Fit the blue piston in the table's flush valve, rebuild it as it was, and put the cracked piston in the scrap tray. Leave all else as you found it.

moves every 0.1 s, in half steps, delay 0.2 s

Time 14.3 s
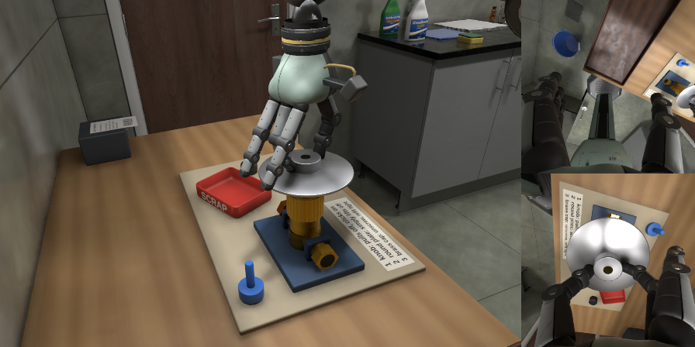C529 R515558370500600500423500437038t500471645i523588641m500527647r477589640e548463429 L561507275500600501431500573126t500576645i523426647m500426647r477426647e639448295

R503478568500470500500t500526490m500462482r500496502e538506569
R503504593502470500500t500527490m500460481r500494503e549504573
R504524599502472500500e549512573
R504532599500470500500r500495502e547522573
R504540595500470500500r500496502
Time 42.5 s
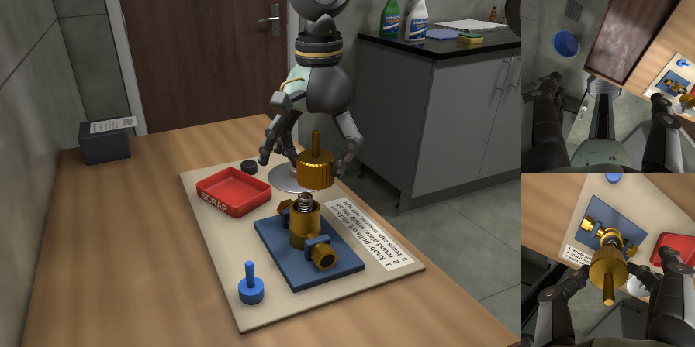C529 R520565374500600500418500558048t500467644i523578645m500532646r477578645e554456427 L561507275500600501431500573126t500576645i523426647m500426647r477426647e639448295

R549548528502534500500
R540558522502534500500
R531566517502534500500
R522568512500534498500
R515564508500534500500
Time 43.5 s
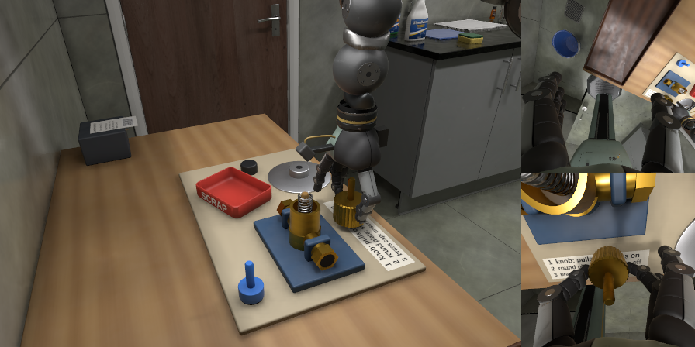C529 R536592384501600500469500595048t500467644i523578645m500532646r477578645e546473439 L561507275500600501431500573126t500576645i523426647m500426647r477426647e639448295

hold
R499502494
hold
hold
Rt500518496m500472492
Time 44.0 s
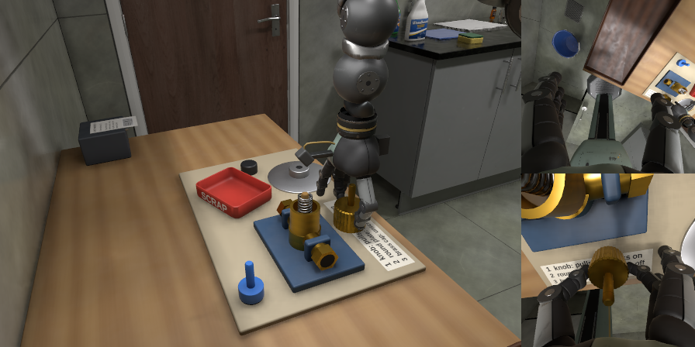C529 R536595384500600500473500596048t500466644i523578645m500532646r477578645e544476438 L562507275500600501431500573126t500576645i523426647m500426647r477426647e639448295

R499500496t500504499m500493499
Rt500499500m500500501
Rm500501500
Rt500499500
R499500494m500501500
R499492494t500497500m500503500
R499480494t500493500i500510495m500507500r500510495
R501470496t500491500i500514492m500508499r500516491
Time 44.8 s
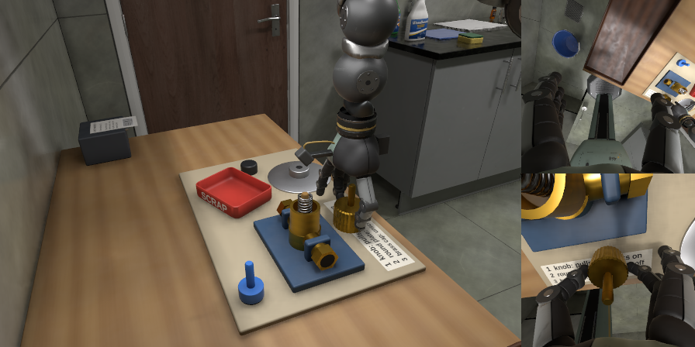C529 R536594384501600500473500596054t500464645i523578645m500535647r477578645e544475439 L561507275500600501431500573126t500576645i523426647m500426647r477426647e639448295

R499460494500502502500t500502500i500523485m500497499r500523485
R490454489500514500500t500509500m500491500
R479450481500526500500t500512500m500488500r500510492
R462450470502530500500t500512500m500489500
R451454462502532500500t500506499i500501499m500491498
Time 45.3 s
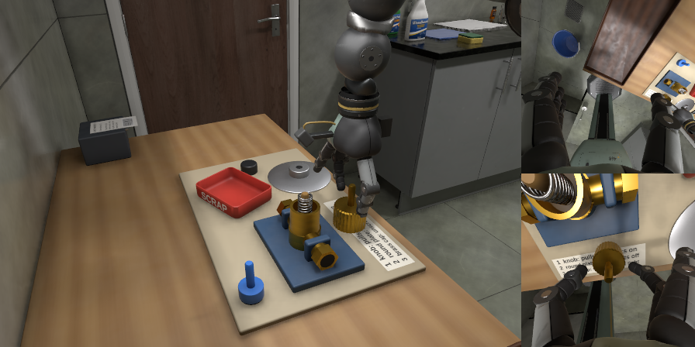C529 R535585384500600500477500597058t500461645i523599632m500537646r477599632e549470441 L562507275500600501431500573126t500576645i523426647m500426647r477426647e639448295

R444460457502532500500t500501500i500502498m500499500
R444466457500532500500t500502500m500499500
R449472460500532500500t500504499m500495499
R456478467500532500500t500515496i500499500m500479493r500499501
R467488475500532500500t500502501i500503497m500500501r500502498
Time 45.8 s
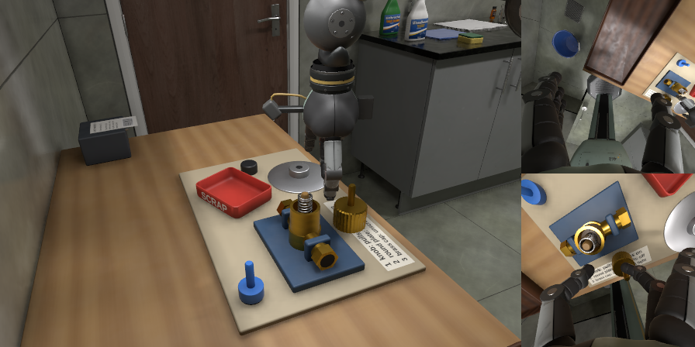C529 R523573375500600500507500600039t500470645i523600632m500527646r477600631e549464432 L561507275500600501431500573126t500576645i523426647m500426647r477426647e639448295

R477496482500530500500t500507499i500502498m500492499r500501499
R488500490500518500500t500495502m500511504r500503497
Ri500504496m500507502
R499502496
Rr500504496
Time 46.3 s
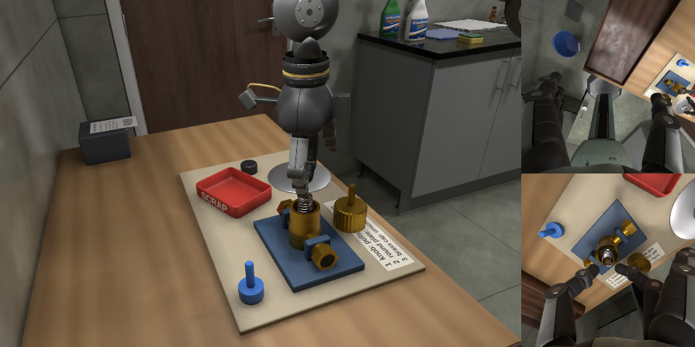C529 R515569370500600500532500595022t500478644i523598633m500518645r477600632e546463426 L561507275500600501431500573126t500576645i523426647m500426647r477426647e639448295

hold
R499512496i500504496
R500524498t500502500i500505496m500498500r500503498
R500530498t500505500m500495500
R500528498m500495500
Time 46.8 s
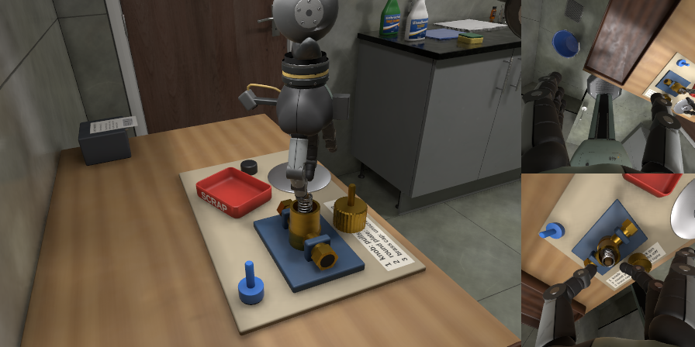C529 R515570370500600500532500595034t500474645i523598633m500525647r477600631e546464426 L562507275500600501431500573126t500576645i523426647m500426647r477426647e639448295

R499522496t500505500m500495500
R499514496t500505500m500495500
Rt500505500m500495500
Rt500505500m500495500
R499502496t500501500m500497499
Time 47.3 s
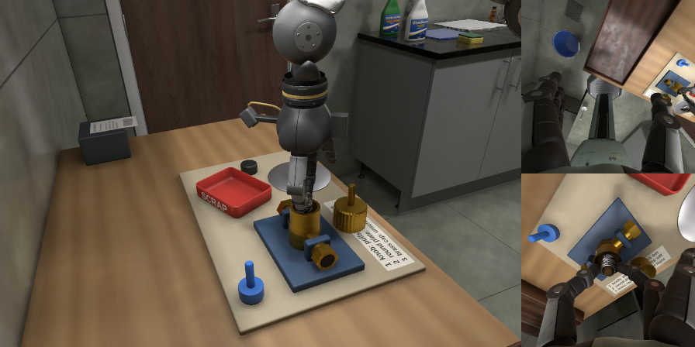C529 R514576370500600500532500595022t500479645i523602630m500519647r477602629e544466425 L561507275500600501431500573126t500576645i523426647m500426647r477426647e639448295

R499502496t500504498i500499501m500492496r500497503
R499494496t500507497i500496504m500487495r500494505
R499484496t500508497i500492506m500487495
R501472496t500509497i500492506r500494505
R501464496i500494505r500494505
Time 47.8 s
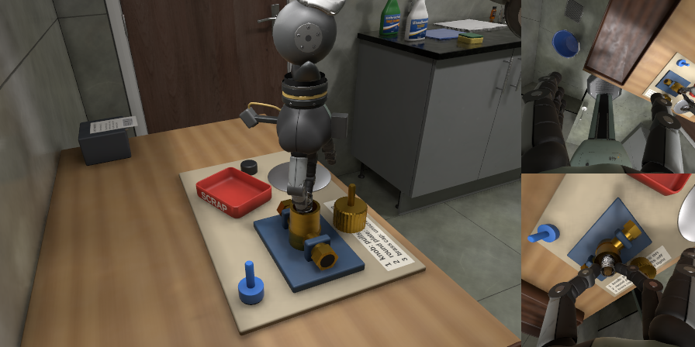C529 R514576370500600500532500595018t500481645i523600631m500517646r477601631e544466425 L561507275500600501431500573126t500576645i523426647m500426647r477426647e639448295

R499458496i500493504r500493505
R498458500500502500500i500493504r500493505
R495472519500514500500i500494504
R493490544502526500500i500493504r500495503
R490512573502532500500
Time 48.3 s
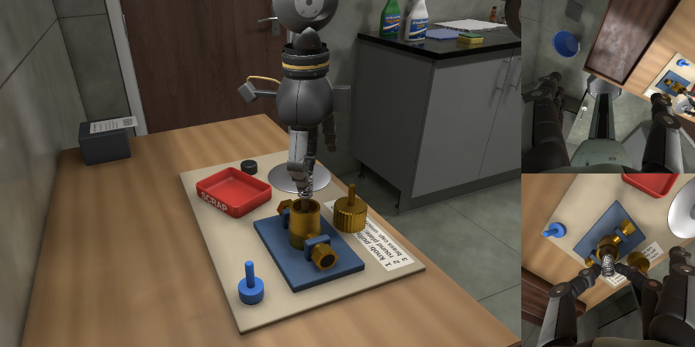C529 R515566370500600500533500594018t500481645i523588640m500517646r477591639e548462427 L562507275500600501431500573126t500576645i523426647m500426647r477426647e639448295

R489532591500532500500
R489552591500532500500i500497502r500497502
R491566581502532500500i500497501r500497502
R492580562502532500500
R494588539502532500500i500499500r500499500
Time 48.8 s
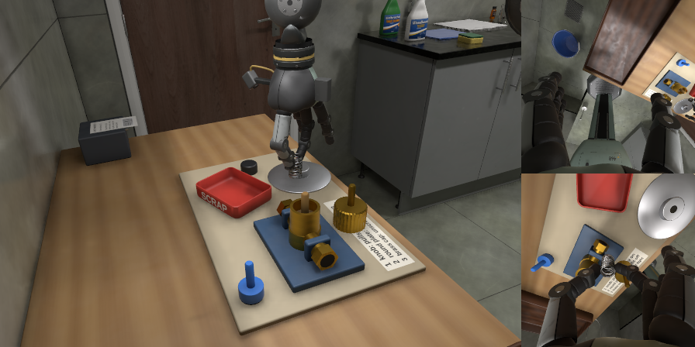C529 R512570391500600499558501582018t500481645i523582644m500517646r477586642e552470444 L561507275500600501431500573126t500576645i523426647m500426647r477426647e639448295

R497580519502532502500i500498501r500501499
R499562506502530502500
R500538498502518500500r500498501
R499520496
R499508494
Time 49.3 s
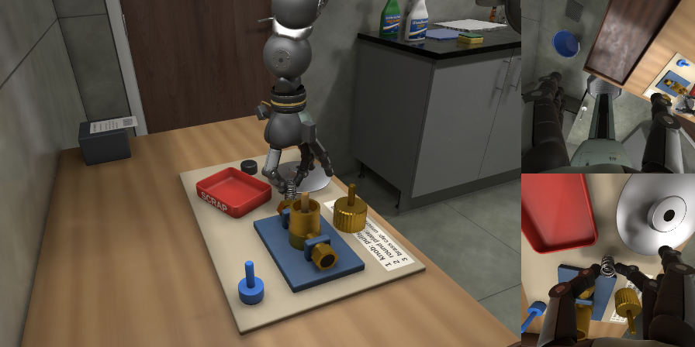C529 R511591402500600499579500561018t500481645i523578645m500517646r477584643e549484452 L561507275500600501431500573126t500576645i523426647m500426647r477426647e639448295

hold
R499506496500500500500
hold
hold
R499504494t500506498m500491497r500499500
